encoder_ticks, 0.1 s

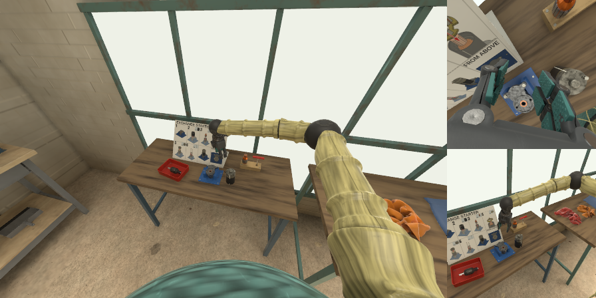R joints 90 26 76 85 -101 -77 -48, 872 -67 173, 19 -11 -98, -93 -34 -14, 54. Torso joints 790. Camera 136 -9 829, 76 -8 -64, -10 -99 0
3074,2346,2916,3011,894,1176,1500,54,790

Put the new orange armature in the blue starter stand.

3087,2372,2879,3032,850,1148,1426,54,792
